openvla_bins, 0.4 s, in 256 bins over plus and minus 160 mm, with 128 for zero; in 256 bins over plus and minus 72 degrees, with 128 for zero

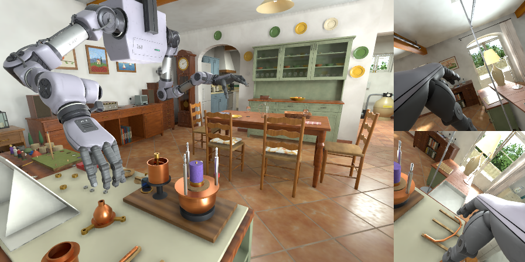R -216 100 451, 2 97 24, 85 11 -52, 85, tips 15 -4 125, 25 95 127, 5 98 125, -15 98 122, -38 96 106. L 209 -225 1044, 43 82 -38, -70 57 43, 96, tips 15 12 123, 26 -105 124, 5 -106 125, -16 -106 122, -40 -102 103. Base. Camera 467, -1 -97 -25

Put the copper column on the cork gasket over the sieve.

81 181 101 129 145 133 230 128 127 127 128 128 128 128 128 128 128 128 128 128 128 128 128 128 128 128 128 128 255 128 128 128 128 128 128 128 128 128 128 128 128 128 128 128 128 128 128
